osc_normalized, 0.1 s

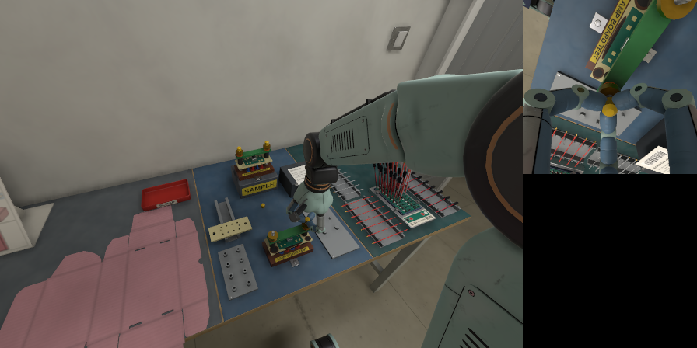R 351 -62 112, 1 0 -100, 100 1 1, 7, tips 0 -12 131, 11 5 131, -10 4 130. Base. Camera 61 181 611, 70 -26 -67, -34 -94 0

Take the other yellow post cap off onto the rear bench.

[0.003, 0.000, 0.014, 0.000, 0.000, 0.000, 0.95, 0.000, 0.000, 0.000, 0.000, 0.000, 0.000, -0.004, 0.006, 0.010, 0.000, 0.000, 0.000]
